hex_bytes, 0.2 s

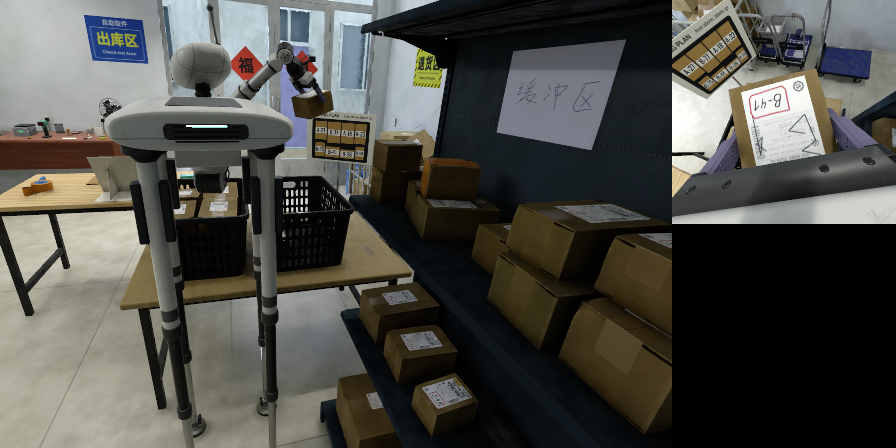R -91 92 1624, 50 73 46, 68 0 -73, 106. Base. Camera 901, 2 39 92, 100 -5 0

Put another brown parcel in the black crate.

7237088E388E7A1725208800800800
